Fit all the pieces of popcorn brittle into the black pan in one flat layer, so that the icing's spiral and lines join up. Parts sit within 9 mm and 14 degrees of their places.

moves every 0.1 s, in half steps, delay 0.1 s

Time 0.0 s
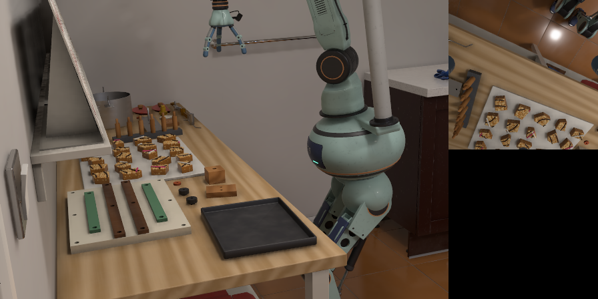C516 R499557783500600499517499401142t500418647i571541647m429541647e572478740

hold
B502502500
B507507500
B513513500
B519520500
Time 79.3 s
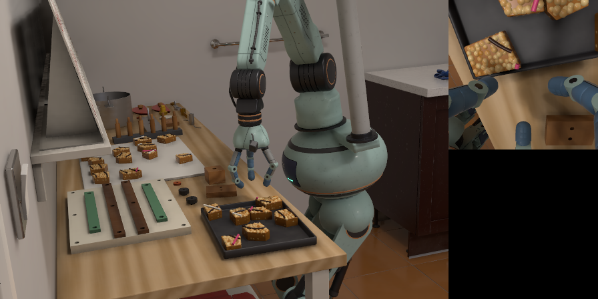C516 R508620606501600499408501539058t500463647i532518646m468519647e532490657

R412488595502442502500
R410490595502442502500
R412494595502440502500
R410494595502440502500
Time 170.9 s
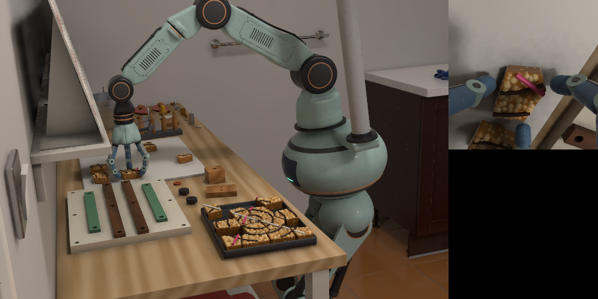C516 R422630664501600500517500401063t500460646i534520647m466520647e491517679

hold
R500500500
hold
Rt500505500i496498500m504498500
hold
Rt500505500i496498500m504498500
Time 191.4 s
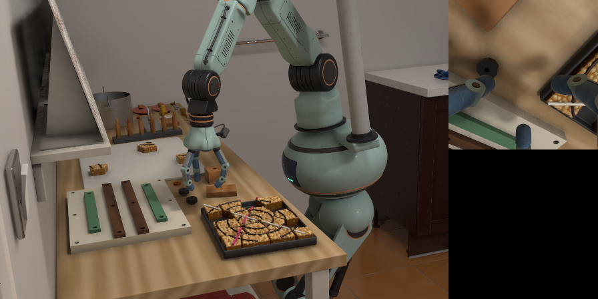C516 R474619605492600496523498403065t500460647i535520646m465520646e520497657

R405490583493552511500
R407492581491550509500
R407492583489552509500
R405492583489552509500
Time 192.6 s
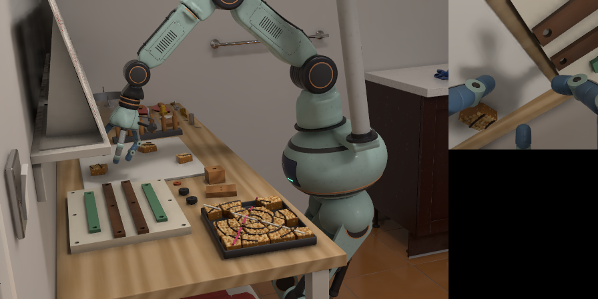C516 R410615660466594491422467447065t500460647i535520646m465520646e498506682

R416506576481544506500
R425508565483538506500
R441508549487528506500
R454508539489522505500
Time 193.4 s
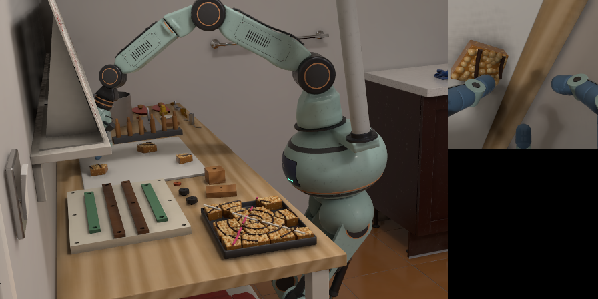C516 R386618681457589488411456491065t500459647i535520646m465520646e488519691

hold
hold
R500516498500500498500
R500528496
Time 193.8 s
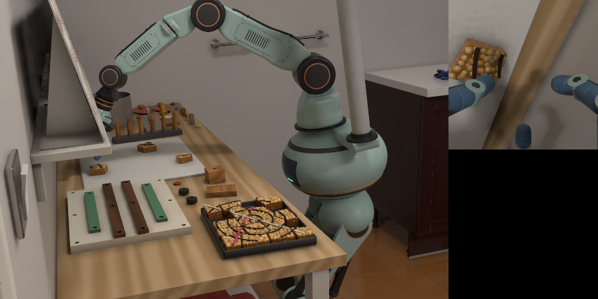C516 R385619681457590488411456490065t500459647i535520646m465520646e487520691

R500526496500500498500
R502516500502500498500
R515508504503500492500
R529508507504500485500
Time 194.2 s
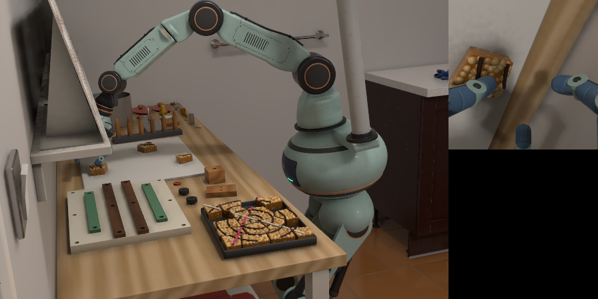C516 R387623681460591489409459490063t500462646i535520646m465520646e486522690

R538506512504500481500t500496501
R544508513506500479500t500495501
R542508511506500479500t500495501
R535506508506500481500
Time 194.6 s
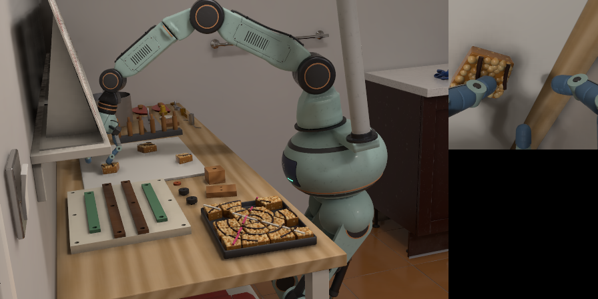C516 R396624683474596493404473489064t500461646i535520646m465520646e487520691

R521494506t500496501
R510484503501504494500t500496501
R520484500498530486500t500499500
R536492498499558476500t500502499
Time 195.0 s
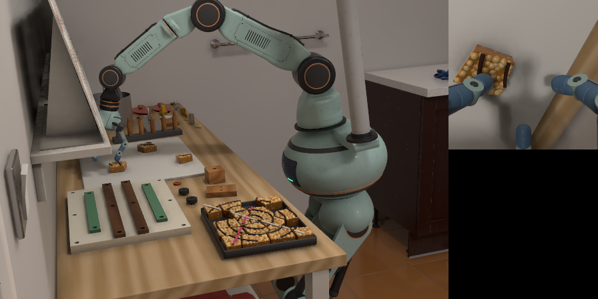C516 R401622684482598495402482498067t500457647i535520646m465520646e488519690

R542496499501570470500
R540498501501566472500
R524498501500540482500
R508500501499514494500
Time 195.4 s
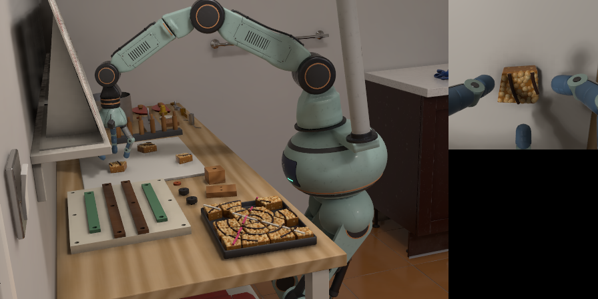C516 R409621684500600500409500541065t500459646i535520646m465521646e487520689

hold
hold
R500518500500502498500i499499500m500499500
R500536500t500504499i494497499m505497499
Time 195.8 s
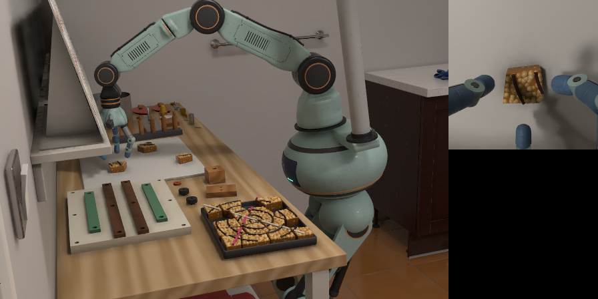C516 R409622684500600500409500542065t500459646i535520646m465520646e486521689

R498540500500502500500t500500501i500499500m500499500
R498530500t500505500i494496499m507496499
R500520500t500500501i502501501m499501501
R500512500
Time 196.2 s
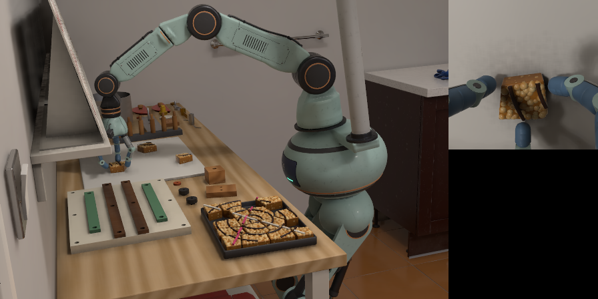C516 R409629684500600500410501543056t500462646i531518646m469518646e484525689

hold
Rt500499500m498501500
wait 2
Rt500505500i495497500m504497500
hold
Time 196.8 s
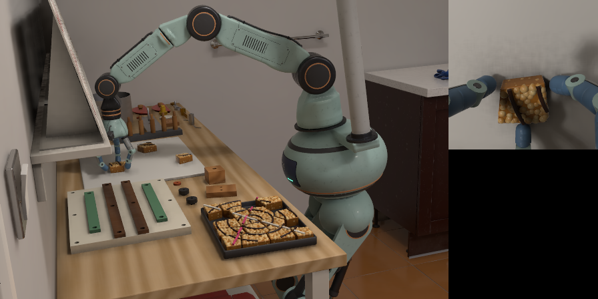C516 R409630684500600500410500543061t500462647i533519647m467519647e484525689

Rt500505500i495497500
Rt500502500i499500500m502499500
Rt500504499i495497499m504498499
hold
Rt500504499m505498499
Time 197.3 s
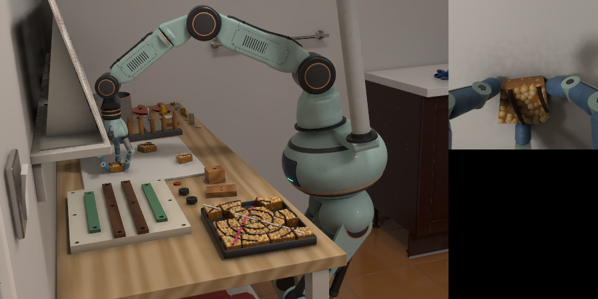C516 R409630684500600500410500543052t500466647i529517647m470517647e484525689

hold
hold
R500494500i495497498
R500486500
R500474500
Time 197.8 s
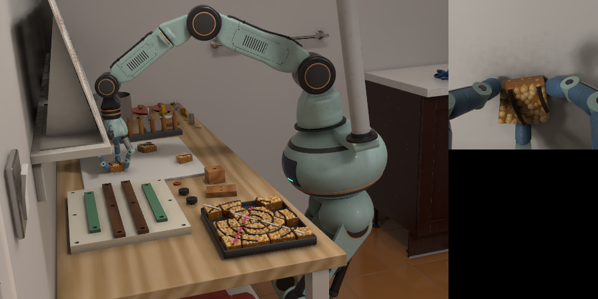C516 R409629684500600500410500543051t500466647i529517647m471517647e485524689

R504466498
R520470484500498500500
R538476465
R555482449500496500500
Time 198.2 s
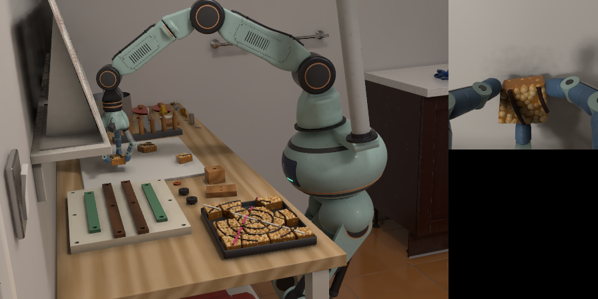C516 R413622681500600500409500542051t500466647i529517646m471517647e489518687

R567488438500494500500
R580490426500494498500
R587492420500494498500
R589492417500494498500
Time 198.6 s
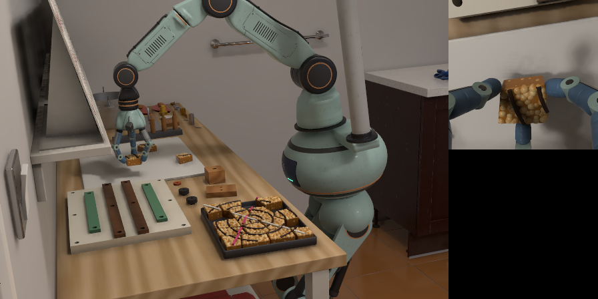C516 R430620665500600500408500538051t500466647i529517646m471517647e499506680

R589492417500494498500
R589494419500494500500
R589496419500494500500
R589496419498494498500
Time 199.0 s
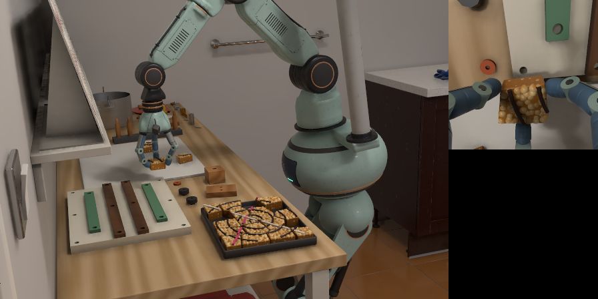C516 R450619647499600501406499534051t500466647i529517646m471517647e509498673

R589496417498494498500i496497499m503497499
R591498417500494498500
R589498419500494498500
R589498417498494498500
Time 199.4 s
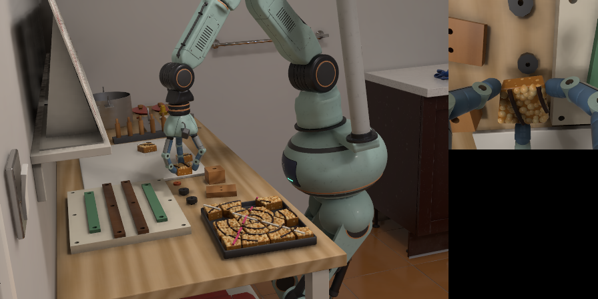C516 R470618629500600501404499529051t500466647i529517646m470516647e519494666

R589498417498494498500
R591500417500494498500
R591500417500494498500
R589500417498494498500
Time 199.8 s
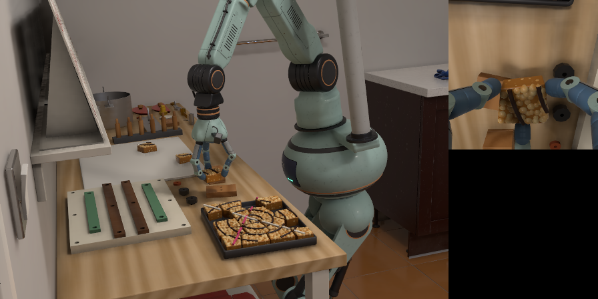C516 R491618611500600501403500525051t500466647i529517646m470516647e526493658

R589502419498494498500
R589502419498494498500
R587502420500494498500
R582504424500494498500
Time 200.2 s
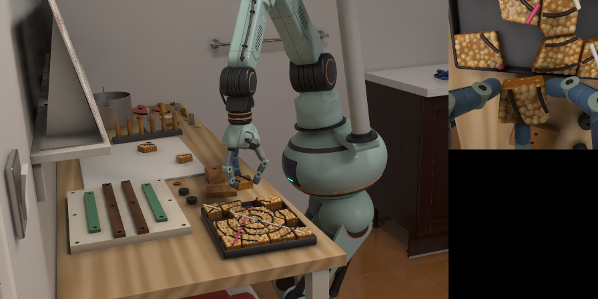C516 R511618593500600501402500520051t500466647i529517646m470516647e534494649

R569506436498496498500
R557504449498496498500
R542504461m504499499
R529504473
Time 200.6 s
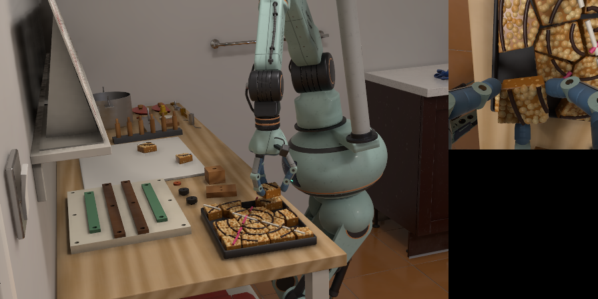C516 R524619581500600500402500518051t500466647i529517646m470516647e539497642

R518502482
R509500491500498500500
hold
hold
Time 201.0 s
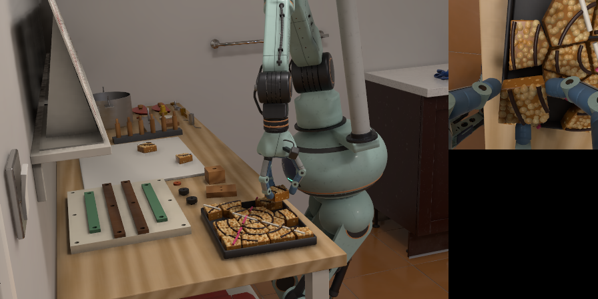C516 R526620579500600500401500517051t500466647i529517647m471517646e540498640

hold
R500514502497500508500
R500526504496500517500
R502526504499498512500
R502522502
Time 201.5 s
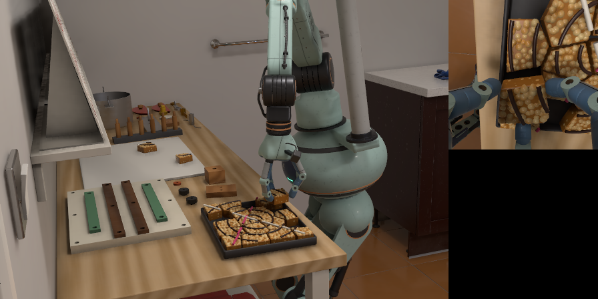C516 R526623579493600499402493517051t500466647i529517647m471517646e541498638

R500516502500500502500
R498510500
R500506500
R500506500
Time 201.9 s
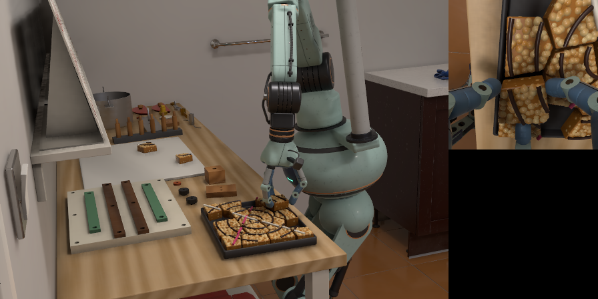C516 R526626580492600499402492516051t500466647i529517647m471517646e541500637

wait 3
Rt500502500i498498500m502499500
Rt500501500i499500500m501500500
Rt500498500i502501500m498501500
Rt500496500i504502500m496502500
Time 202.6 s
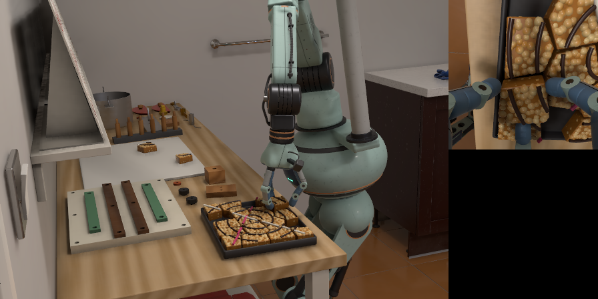C516 R526627580492600499402492516052t500466647i530517647m470517647e541500637

Rt500496500
Rt500497500
hold
hold
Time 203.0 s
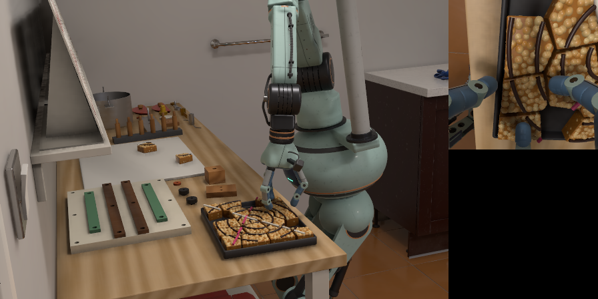C516 R526627580492600499402492516061t500461647i533519647m467519647e541500637

R500496500
R500488500
R497478508500502500500
R488472521500506500500
R477472541500510498500
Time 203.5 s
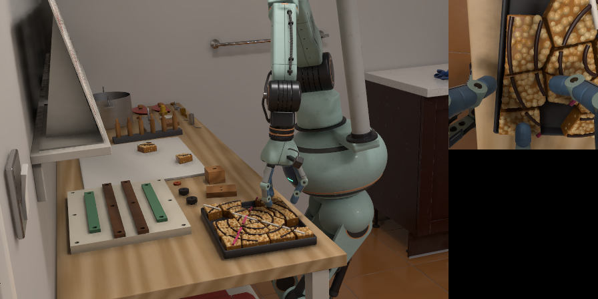C516 R525624581492600499402492518061t500461647i533519647m467519647e541497640

R465474562500516498500
R455480580498520498500
R446484595498522498500
R443486603500524498500
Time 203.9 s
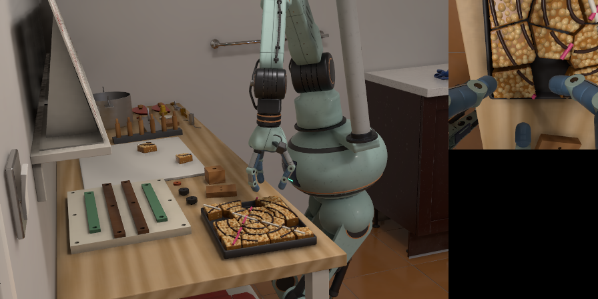C516 R517619596493600498405494530061t500461647i533519647m467519647e538490653

R442490605502526498500
R442494605502526498500
R442494605500526498500
R442496605500524498500
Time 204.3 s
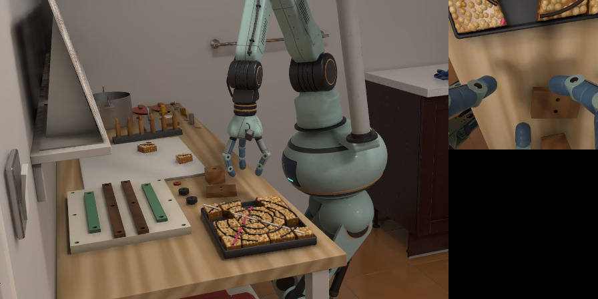C516 R504617619495600499412496548061t500461647i533519647m467519647e535485667

R442498605502524500500
R441498603502526500500
R440500606502526498500
R440502606502524498500
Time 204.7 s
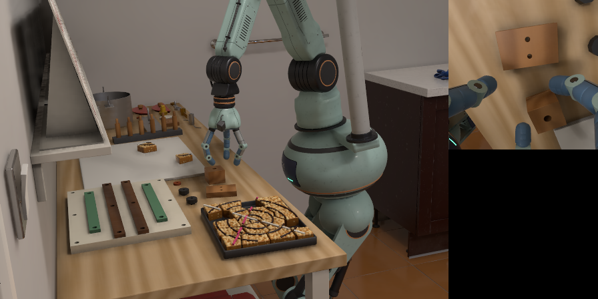C516 R492616642496600499423498564061t500461647i533519647m467519647e532483677

R442502605502524500500
R442504605502526500500
R442506605502526498500
R440508606502526498500
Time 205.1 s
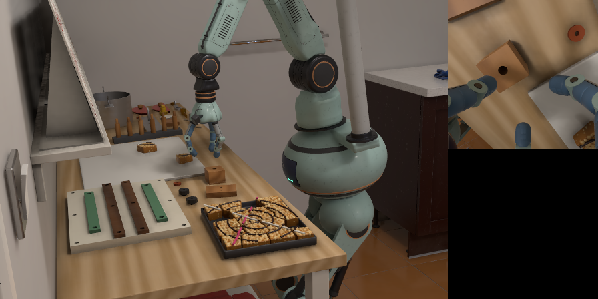C516 R479617665498600499437500578061t500461647i533519647m467519647e527484684

R440508608504526500500
R443510601504524500500
R452512588502520498500
R458512575502516500500
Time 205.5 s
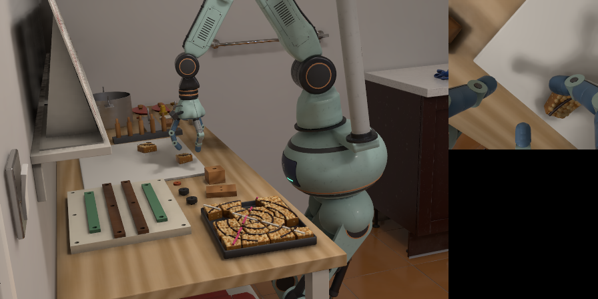C516 R467618687500600499452500588061t500461647i533519647m467519647e519488691

R466512558502514500500
R477510541502510500500
R483508528502506500500
R492506515502504500500
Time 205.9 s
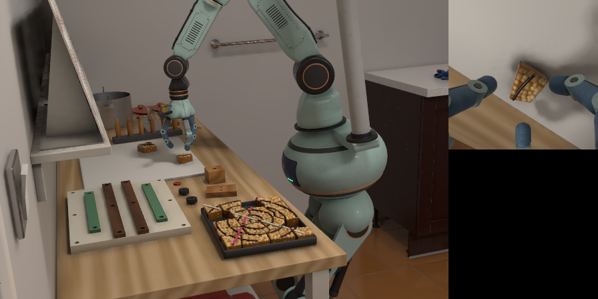C516 R460621699500600500461501592061t500461647i533519647m467519647e514491695

R496502504
hold
hold
R500500500
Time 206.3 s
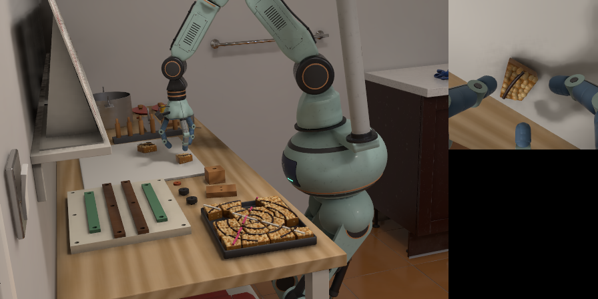C516 R460621700501600500462500592061t500461647i533519647m467519647e514491695

R502508500t500503499i496498499m503498499
R504522496t500504499i495497499m505497499
R504532496t500503499i497499499m503499499
R502538498t500503500i497498500m503498500
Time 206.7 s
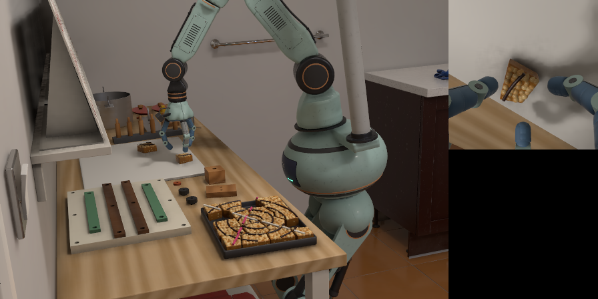C516 R460624700501600500462500592054t500464646i530517646m470517646e511493695

R500532500t500499501i502501501m499501501
R500520500
R500508500
Ri501501500
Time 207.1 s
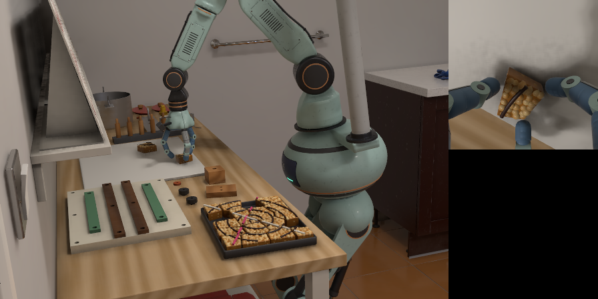C516 R460630700501600500462500592055t500464647i531517647m470518647e508496695

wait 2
Rt500506500i495497500m505497500
hold
Rt500506500
Rt500502499i498499499m502499499
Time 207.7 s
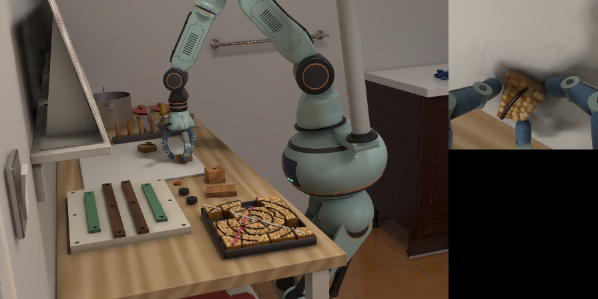C516 R460630700501600500462500592047t500469647i528516647m473516647e508496695

Rt500503498i496498498m504497498
hold
Rt500504499i495497499m505497499
hold
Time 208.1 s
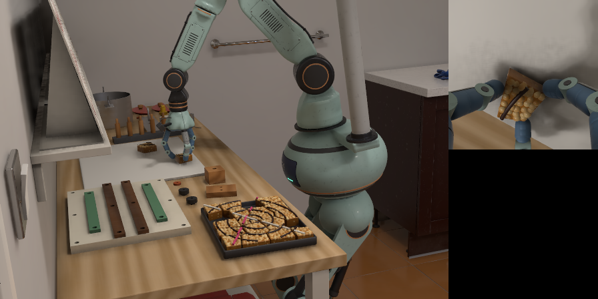C516 R460630700501600500462500592045t500470646i527515646m474515646e508496695

R500498500
R500490500
R500480500
R502470500
R507464489498496500500
